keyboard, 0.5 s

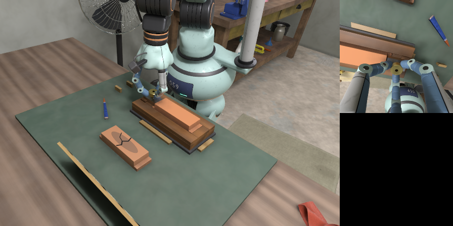R -17 391 598, 0 100 0, -50 0 87, 22, tips 0 -18 146, 17 10 145, -18 9 146. Base. Camera 468, 5 61 79, 100 -7 0

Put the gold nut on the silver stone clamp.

> f1 e28 x15 index 1 -1 0
